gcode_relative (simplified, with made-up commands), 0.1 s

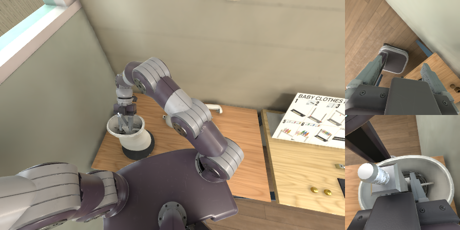R 340 130 282, -63 23 -74, 35 94 0, 35. L 22 447 309, -1 4 -100, 99 14 -1, 94. Base. Camera 4 -15 908, 48 -13 -87, -27 -96 0

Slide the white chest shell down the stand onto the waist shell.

T1 G91 G1 X-0.1 Y0.1 Z-1.0 A0.0 B0.0 C0.0 S45.4
